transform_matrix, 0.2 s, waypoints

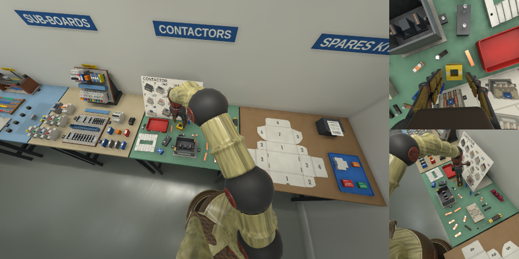R 458 543 68, -2 -1 -100, 0 100 -1, 64. Camera 37 228 929, 43 20 -88, 43 -90 0
matrix: -1.000 -0.001 -0.017 0.458 -0.001 1.000 -0.010 0.543 0.017 -0.010 -1.000 0.068; gripper: 0.064

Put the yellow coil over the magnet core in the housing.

matrix: -1.000 0.002 -0.009 0.457 0.002 1.000 -0.007 0.543 0.009 -0.007 -1.000 0.065
